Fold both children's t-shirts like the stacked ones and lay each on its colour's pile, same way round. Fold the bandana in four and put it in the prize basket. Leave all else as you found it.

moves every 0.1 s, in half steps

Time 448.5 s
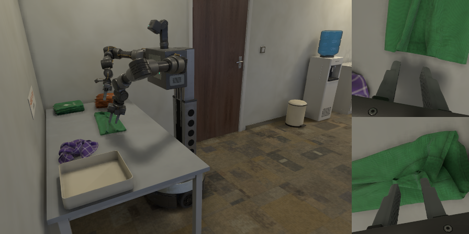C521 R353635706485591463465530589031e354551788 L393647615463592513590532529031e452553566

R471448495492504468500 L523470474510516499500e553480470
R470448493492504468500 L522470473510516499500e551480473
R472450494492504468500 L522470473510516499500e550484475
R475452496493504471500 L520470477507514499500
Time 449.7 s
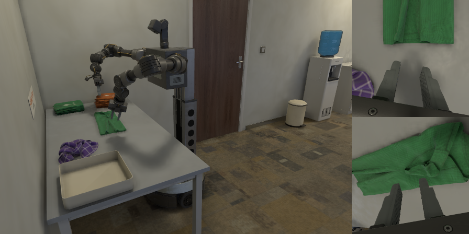C521 R347626705514592464476538589027e355546788 L398639608467591524594529519031e466548558

R507546492528482486500
R508546493527482485500
R510546494527482485500
R512548495525482484500
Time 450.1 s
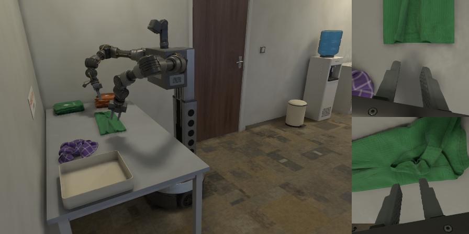C521 R348635703528595484468525591027e351547771 L398640608467591524594529519031e466548558

R510546494525482484500
R508546493524484481500
R508546493524484481500
R509546496524484481500 L500500500
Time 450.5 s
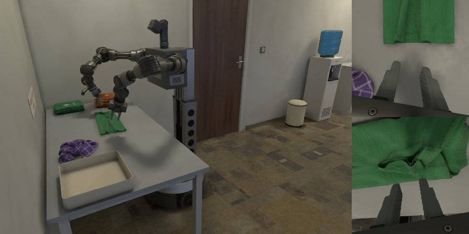C521 R350645702541591503460515591027e350551751 L398640608467591524594529519031e466548558

R511546497523484483497
R516548500517488486500
R521552503510494490500
R523556508507498492500
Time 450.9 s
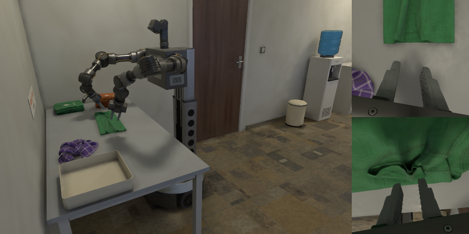C521 R353654702549586515455509589024e352559734 L398640608467591525594529519031e466548558

R522554510506498494500
R515536506505500496500
hold
hold
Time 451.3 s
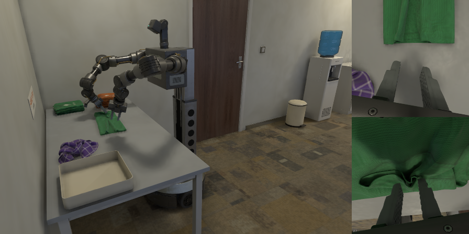C521 R356661703551584518455508589024e354565731 L398640608467591525594529519031e466548558

hold
hold
hold
R500500500500498500487
